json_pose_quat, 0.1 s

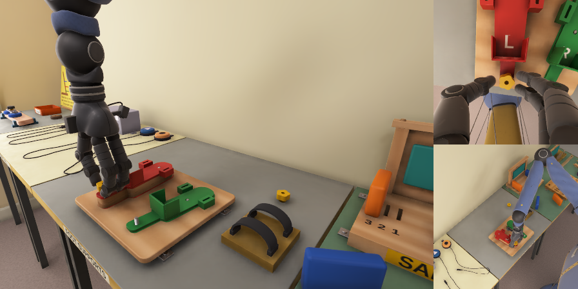R 551 -146 859, 0 0 -100, -23 -97 0, 40, tips 0 -32 177, 15 30 178, -15 30 178. Camera 204 -547 1112, 88 34 -34, 36 -93 0
{"arm": {"position": [0.551, -0.146, 0.859], "rotation": [0.002, -0.993, 0.118, 0.000], "gripper": 0.040, "thumb": [0.000, -0.032, 0.177], "index": [0.015, 0.030, 0.178], "middle": [-0.015, 0.030, 0.178]}}

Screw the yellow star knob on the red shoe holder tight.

{"arm": {"position": [0.551, -0.146, 0.860], "rotation": [0.003, -0.994, 0.113, 0.000], "gripper": 0.034, "thumb": [0.000, -0.028, 0.177], "index": [0.015, 0.026, 0.178], "middle": [-0.015, 0.026, 0.178]}}
